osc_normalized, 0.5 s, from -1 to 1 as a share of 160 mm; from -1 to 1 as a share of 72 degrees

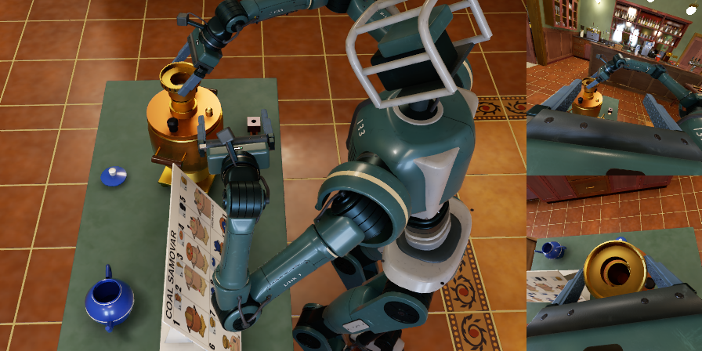R 613 3 369, 49 41 -77, 64 -77 0, 101. L 325 235 557, 57 -82 -7, -82 -57 3, 110. Base. Camera -147 1010 1462, 30 -57 -76, -88 -47 0

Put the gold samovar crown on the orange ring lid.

[0.003, 0.006, -0.172, 0.000, 0.000, 0.000, -0.65, 0.000, 0.000, 0.000, 0.000, 0.000, 0.000, -1.00, 0.000, 0.000, 0.000]
